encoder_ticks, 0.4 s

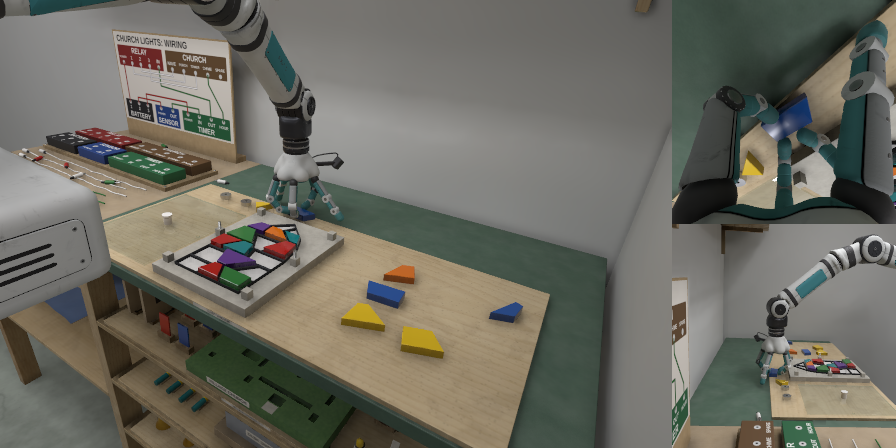R joints -14 71 59 -3 51 -159, 726 151 20, 0 -4 -100, -100 9 0, 31, tips 0 -23 133, 104 -34 137, 14 20 133, -13 20 133, -100 -33 139. Torso joints 812. Base. Camera 20 -423 438, 75 49 -44, 57 -82 5
1894,2853,2715,2016,2633,234,31,0,-23,133,104,-34,137,14,20,133,-13,20,133,-100,-33,139,812,0,0,2048

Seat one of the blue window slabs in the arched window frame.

1891,2766,2818,2014,2617,234,16,0,-20,131,105,-34,136,13,17,131,-12,16,132,-98,-32,140,812,0,0,2048
